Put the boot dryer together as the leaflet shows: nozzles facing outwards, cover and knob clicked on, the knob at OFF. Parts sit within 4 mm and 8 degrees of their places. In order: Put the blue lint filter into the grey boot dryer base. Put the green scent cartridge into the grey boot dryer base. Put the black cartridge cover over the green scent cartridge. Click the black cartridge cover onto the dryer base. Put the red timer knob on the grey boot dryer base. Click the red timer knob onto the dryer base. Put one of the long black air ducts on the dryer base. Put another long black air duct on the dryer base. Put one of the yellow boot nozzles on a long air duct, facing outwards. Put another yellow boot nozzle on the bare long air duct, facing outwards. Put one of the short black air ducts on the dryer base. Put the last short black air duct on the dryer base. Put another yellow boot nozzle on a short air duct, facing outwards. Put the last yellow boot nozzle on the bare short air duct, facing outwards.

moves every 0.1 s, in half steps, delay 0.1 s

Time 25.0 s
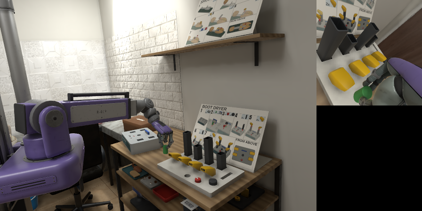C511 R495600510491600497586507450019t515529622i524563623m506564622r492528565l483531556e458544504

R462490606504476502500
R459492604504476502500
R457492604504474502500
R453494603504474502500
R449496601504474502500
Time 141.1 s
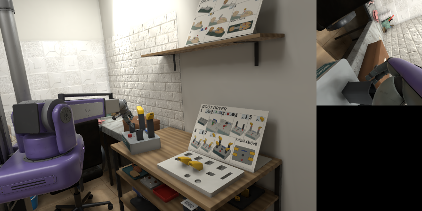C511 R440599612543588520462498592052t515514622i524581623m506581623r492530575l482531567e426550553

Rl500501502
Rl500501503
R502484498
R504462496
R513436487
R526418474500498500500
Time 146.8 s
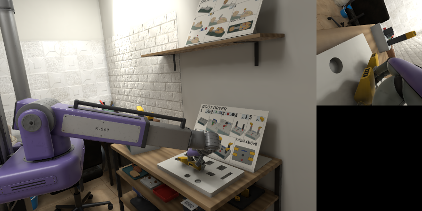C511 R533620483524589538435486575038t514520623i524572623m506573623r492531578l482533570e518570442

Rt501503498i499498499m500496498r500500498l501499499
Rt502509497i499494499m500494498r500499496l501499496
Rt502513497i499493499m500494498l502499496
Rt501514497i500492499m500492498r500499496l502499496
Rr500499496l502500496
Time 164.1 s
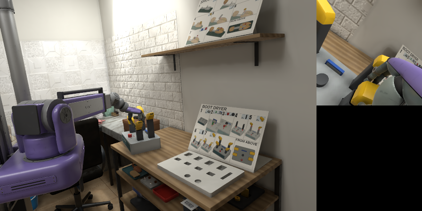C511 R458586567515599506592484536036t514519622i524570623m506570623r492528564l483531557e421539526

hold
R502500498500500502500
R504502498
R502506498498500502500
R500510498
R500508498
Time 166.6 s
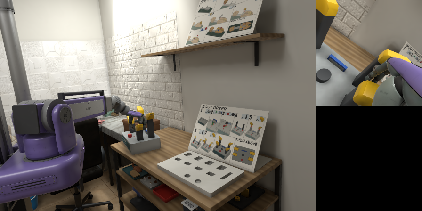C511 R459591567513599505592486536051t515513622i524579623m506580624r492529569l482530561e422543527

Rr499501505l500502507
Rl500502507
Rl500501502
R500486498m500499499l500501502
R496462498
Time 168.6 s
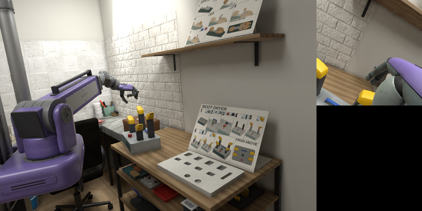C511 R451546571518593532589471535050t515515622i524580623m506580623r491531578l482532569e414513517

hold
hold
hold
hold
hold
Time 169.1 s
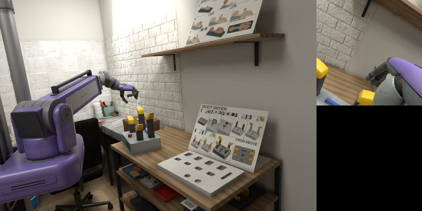C511 R451546571518593532589471535050t515515622i524580623m506580623r491531578l482532569e414513517

done
